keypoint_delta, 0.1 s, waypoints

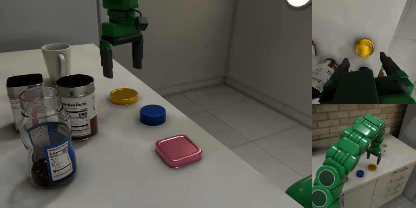R -84 248 715, 0 100 0, 68 0 74, 94. Camera 343, 1 44 90, 100 -2 0

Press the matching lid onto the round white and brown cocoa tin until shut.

R500512509498501502500500501
